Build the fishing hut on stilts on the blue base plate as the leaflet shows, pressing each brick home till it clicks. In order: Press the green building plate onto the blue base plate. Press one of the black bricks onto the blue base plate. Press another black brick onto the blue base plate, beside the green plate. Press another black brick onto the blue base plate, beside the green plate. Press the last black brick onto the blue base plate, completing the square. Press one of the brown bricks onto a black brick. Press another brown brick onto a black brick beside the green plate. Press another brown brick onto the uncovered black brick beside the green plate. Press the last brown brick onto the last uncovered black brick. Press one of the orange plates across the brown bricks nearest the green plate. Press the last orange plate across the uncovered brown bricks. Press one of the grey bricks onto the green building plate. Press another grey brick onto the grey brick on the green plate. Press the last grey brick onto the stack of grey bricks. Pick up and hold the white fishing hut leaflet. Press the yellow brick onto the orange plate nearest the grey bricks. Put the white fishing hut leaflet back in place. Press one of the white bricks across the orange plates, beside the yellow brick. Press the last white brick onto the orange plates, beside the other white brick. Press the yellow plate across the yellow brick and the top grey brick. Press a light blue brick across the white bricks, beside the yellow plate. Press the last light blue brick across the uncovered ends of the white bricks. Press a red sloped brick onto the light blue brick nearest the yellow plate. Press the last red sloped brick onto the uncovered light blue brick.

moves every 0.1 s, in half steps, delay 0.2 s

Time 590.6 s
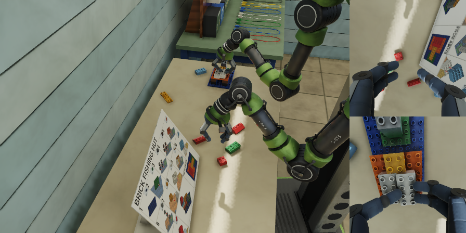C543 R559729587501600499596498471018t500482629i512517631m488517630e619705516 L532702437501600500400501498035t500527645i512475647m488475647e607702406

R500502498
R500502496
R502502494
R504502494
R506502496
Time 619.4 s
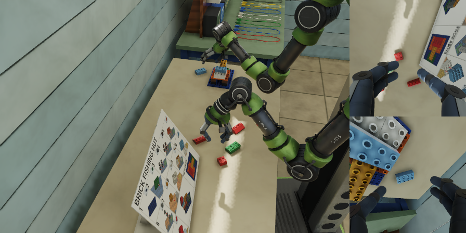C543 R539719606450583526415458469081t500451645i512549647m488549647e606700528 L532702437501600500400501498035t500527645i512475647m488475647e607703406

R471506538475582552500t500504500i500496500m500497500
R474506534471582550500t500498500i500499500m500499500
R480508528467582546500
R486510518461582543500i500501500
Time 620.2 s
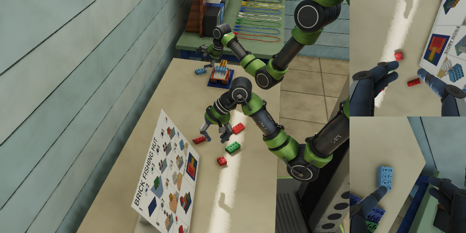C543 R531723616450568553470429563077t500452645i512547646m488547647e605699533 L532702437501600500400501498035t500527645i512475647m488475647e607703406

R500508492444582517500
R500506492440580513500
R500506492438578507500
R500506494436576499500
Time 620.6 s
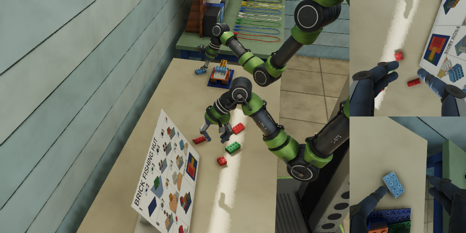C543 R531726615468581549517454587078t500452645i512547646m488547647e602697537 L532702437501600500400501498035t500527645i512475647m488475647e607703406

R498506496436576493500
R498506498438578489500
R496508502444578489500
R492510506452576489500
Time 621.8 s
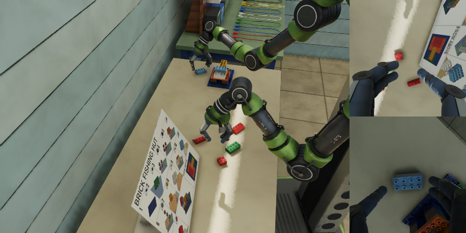C543 R529735616500600499591500541078t500452645i512547646m488547647e594686552 L532702437501600500400501498035t500527645i512475647m488475647e607703406

hold
R502510498
R502524498
R502530498
R502524498
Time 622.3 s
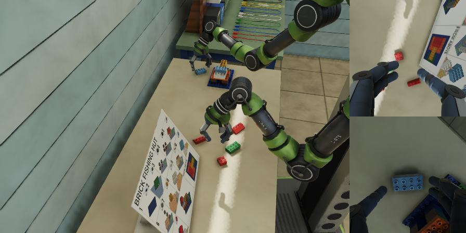C543 R529737616500600500591500541078t500452645i512547646m488547647e594686552 L532702437501600500400501498035t500527645i512475647m488475647e607703406

R502512498
hold
hold
hold
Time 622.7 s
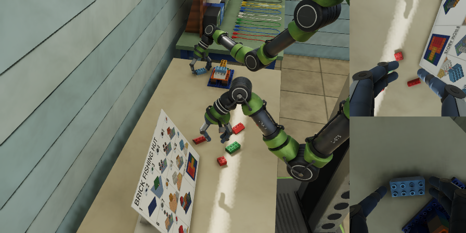C543 R529741616500600500591500541078t500452645i512547646m488547647e594687552 L532702437501600500400501498035t500527645i512475647m488475647e607703406

Rt500509500i500491500m500492500
Rt500512500i500488500m500488500
Rt500503500i500499500m500499500
Rt500507500i500495500m500494500
Rt500515497i500488498m500488498
Rt500525494i500480497m500480497
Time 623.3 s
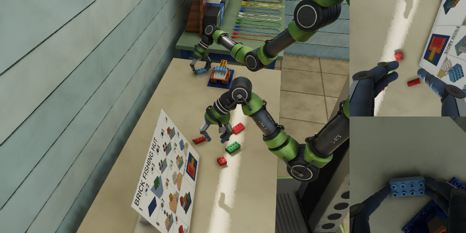C543 R529741616500600500591500541063t500460645i512540647m488540647e594687552 L532702437501600500400501498035t500527645i512475647m488475647e607703406

Ri500481497
Ri500480497m500481497
R502488498t500519496i500482497m500482497
R502472498t500518496i500483497m500483497
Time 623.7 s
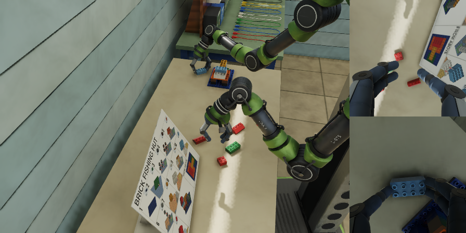C543 R529741616500600500591500541057t500464645i512538646m488538646e594687552 L532702437501600500400501498035t500527645i512475647m488475647e607703406

R504442496502506500500t500517497i500484498m500484498
R506406492500518500500m500485498
R522388472500532500500t500516497i500485498
R545388441500546500500
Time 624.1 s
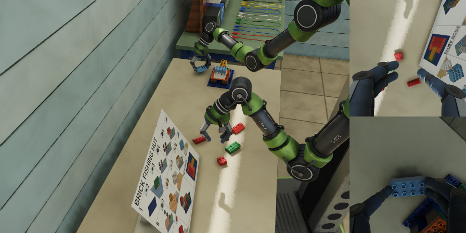C543 R529732615500600500593500538058t500463645i512538646m488538646e594687551 L532702437501600500400501498035t500527645i512475647m488475647e607703406

R567408409500554498500m500486498
R582428389500560498500
R586452383498560498500t500515497
R586474385498558498500
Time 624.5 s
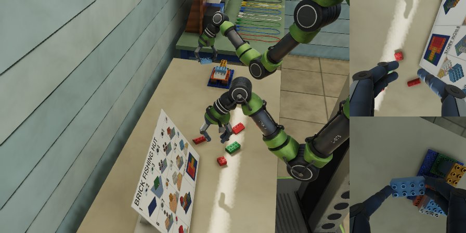C543 R539715603500600501600500508058t500463645i512538646m488538646e602695540 L533702437501600500400501498035t500527645i512475647m488475647e607703406

R573502403498548498500i500486498
R549534433500536498500
R527552464500524498500
R512550486
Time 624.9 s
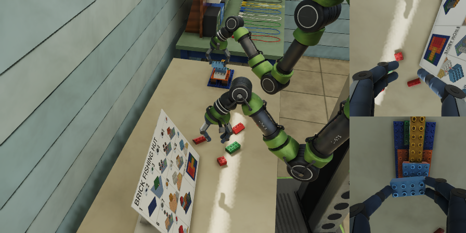C543 R552714585501600500597499477058t500463645i512538646m488538646e613703523 L533702437501600500400501498035t500527645i512475647m488475647e607703406

R504532496
R502516498
R502504498
hold
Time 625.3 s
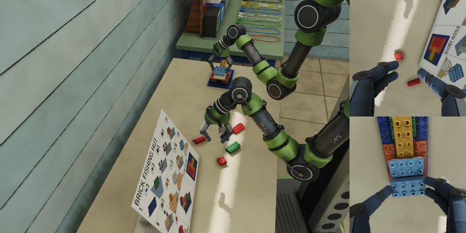C543 R553721584501600500596499472058t500463645i512538646m488538646e616704518 L532702437501600500400501498035t500527645i512475647m488475647e607702406

hold
R502498502
R504498506
R504502506
R504506502
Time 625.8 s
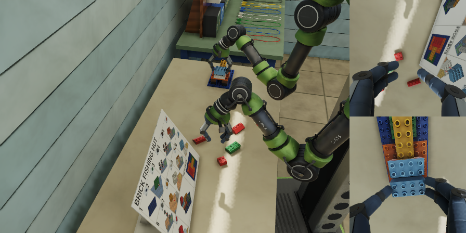C543 R553721584501600500596499472058t500463645i512538646m488538646e616704518 L532702437501600500400501498035t500527645i512475647m488475647e607703406

R500508500
hold
R500502498
R502500496
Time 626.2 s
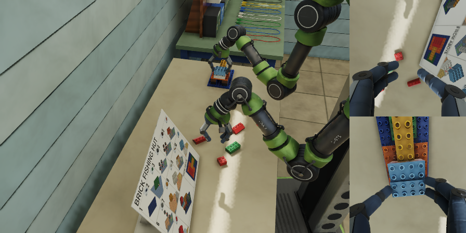C543 R553722585501600500596499472058t500463645i512538646m488538646e617704518 L533702437501600500400501498035t500527645i512475647m488475647e607702406

R504500494
R506502496
R506502498
R506500502
R504500504
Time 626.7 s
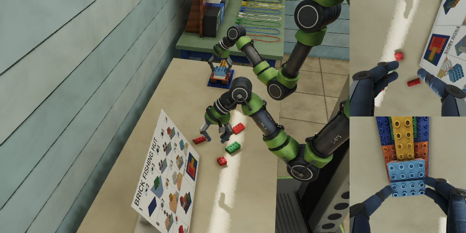C543 R553722584501600500596499472058t500463645i512538646m488538646e617704518 L532702437501600500400501498035t500527645i512475647m488475647e607702406

R500502504
R500502500
R500504496
R500514496
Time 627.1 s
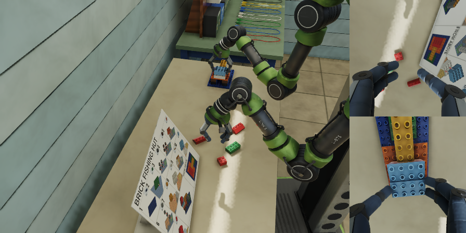C543 R553723585501600500596499472058t500463645i512538646m488538646e617704518 L533702437501600500400501498035t500527645i512475647m488475647e607702406

R502524496
R502530498
R502534498
hold
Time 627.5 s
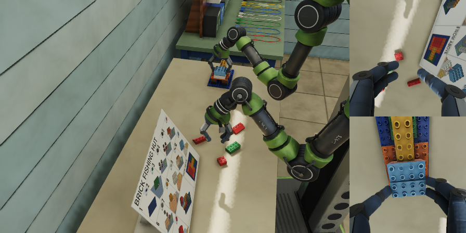C543 R553723585501600501596499472058t500463644i512538646m488538646e617704517 L533702437501600500400501498035t500527645i512475647m488475647e607702406

hold
hold
R502506498t500512499i500489499m500490499
R502498498t500504500i500496500m500496500
R502496498t500499500i500501500m500501500
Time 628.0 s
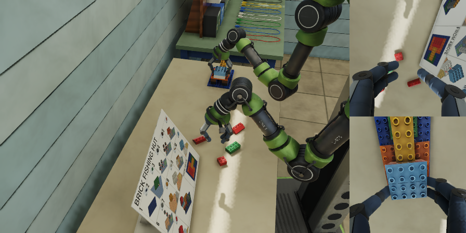C543 R553725585501600501596499472058t500463644i512538646m488538646e617704517 L533702437501600500400501498035t500527645i512475647m488475647e607702406

R502492498t500498500i500502500m500502500
R502478496t500497500i500503500m500503500
R498462488500498500500t500496500i500504500m500504500
R487458454500494500500t500491500i500507500m500507500
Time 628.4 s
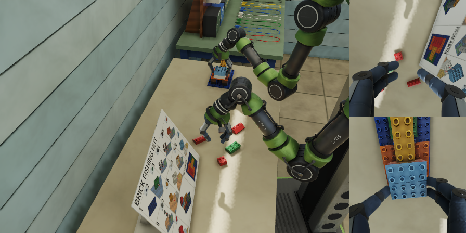C543 R553725585502600500596499472062t500461644i512540646m488540646e617704517 L532702437501600500400501498035t500527645i512475647m488475647e606703406

R475464412500488500500t500492501i500505500m500505500
R464482376500480500500t500495501
R460498361500474500500
R458510355498470500500
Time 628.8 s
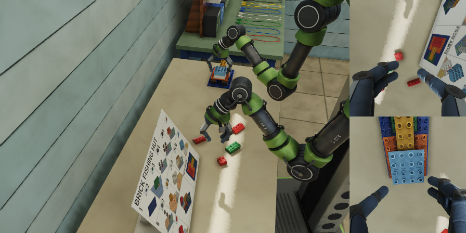C543 R550718575502600500597499477076t500453645i512546646m488546646e618705514 L532702437501600500400501498035t500527645i512475647m488475647e607703406

R458516353498470502500
R456516353498468502500
R456516351498466502500
R456516351498464502500
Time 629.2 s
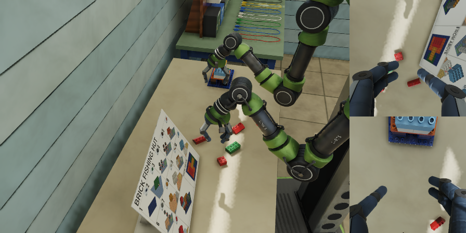C543 R542720549502600501600498494077t500452645i512546646m488546646e624705507 L532702437501600500400501498035t500527645i512475647m488475647e607702406

R456518351498464502500
R456518353498464502500
R456518353496466502500
R456516353496466502500
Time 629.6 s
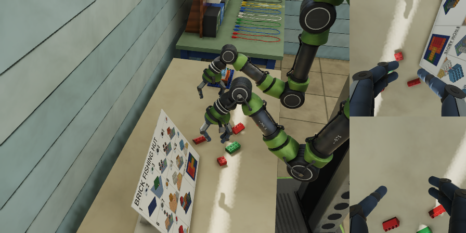C543 R534723523501600501599499516077t500452645i512547646m488546646e626705505 L532702437501600500400501498035t500527645i512475647m488475647e607702406

R456518353496468502500
R456518357498470502500
R458522367498474502500
R466526388498480500500
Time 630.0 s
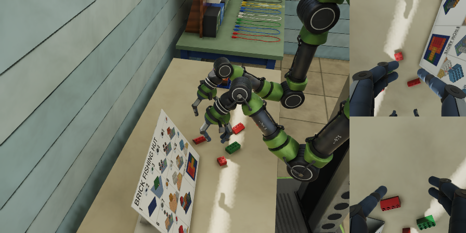C543 R526726497500600501593499536077t500452645i512547646m488546646e621705505 L532702437501600500400501498035t500527645i512475647m488475647e607702406

R475532412498484500500
R485534448
R492532476498496502500
R498520494
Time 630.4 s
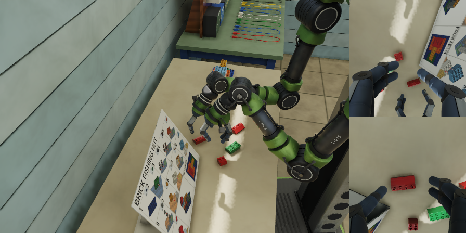C543 R521731478501600501588499547077t500452645i512547646m488546646e615705503 L532702437501600500400501498035t500527645i512475647m488475647e607703406

hold
hold
hold
hold
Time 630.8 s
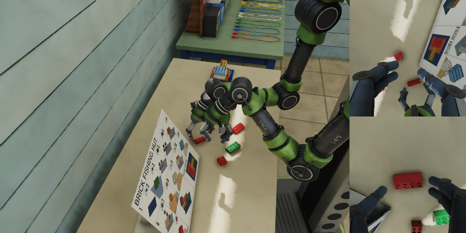C543 R520735476500600500588500548077t500452645i512547646m488546646e616705503 L533702437501600500400501498035t500527645i512475647m488475647e607703406

R502518500
R502536502500498500500
R502544502
R502536502
R502522500
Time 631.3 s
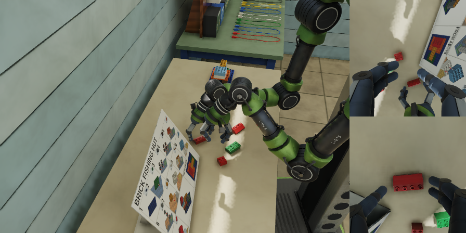C543 R520739476500600500588500548077t500452645i512547646m488546646e617705503 L532702437501600500400501498035t500527645i512475647m488475647e607703406

hold
hold
hold
Rt500504500i500495500m500495500
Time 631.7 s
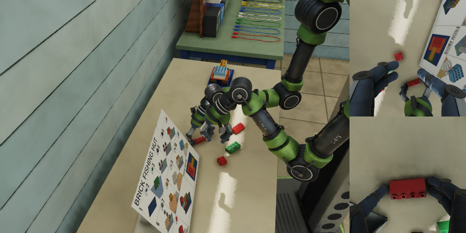C543 R520743476500600500587500549077t500452645i512547646m488546646e618705504 L532702437501600500400501498035t500527645i512475647m488475647e607703406

Rt500512500i500488500m500488500
Rt500508500i500494500m500494500
Rt500507499i500495500m500495500
Rt500515498i500488499m500488499
Rt500524495i500481497m500481497
